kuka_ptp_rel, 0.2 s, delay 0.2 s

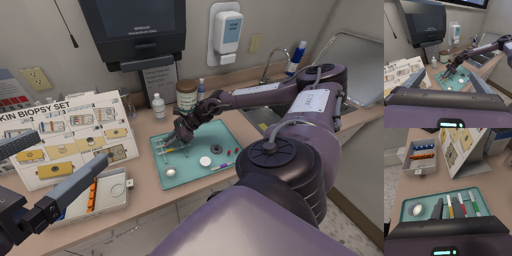R joints 60 95 -88 106 -24 26 -124, 459 -359 82, 46 59 -66, 78 -62 0, 23. L joints 62 23 -20 144 -84 -13 -65, 329 -66 442, 33 -90 -29, -94 -33 -5, 110. Torso joints 822. Base. Head -53 45. Camera 104 -67 625, 43 -56 -71, -79 -61 0

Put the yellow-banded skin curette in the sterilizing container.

R: PTP_REL {A1 -0.86, A2 -1.47, A3 -0.36, A4 -2.56, A5 -0.25, A6 1.84, A7 -3.13}
